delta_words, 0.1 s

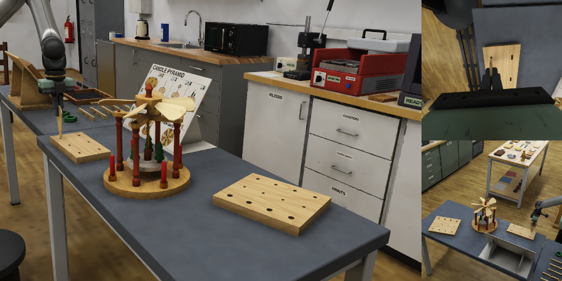R -526 373 1376, 1 100 0, 77 -1 64, 3. Base. Camera 494, 2 31 95, 100 -5 0

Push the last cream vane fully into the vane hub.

R right 9 up 21 near 5 tipnear 1 ccw 5 tipright 3 close 3
